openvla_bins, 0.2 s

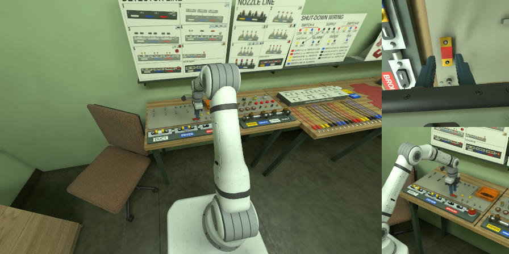R 41 -85 894, 0 69 72, -20 -71 68, 31. Camera 627, 0 -69 -72

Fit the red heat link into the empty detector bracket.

127 135 135 128 128 128 71
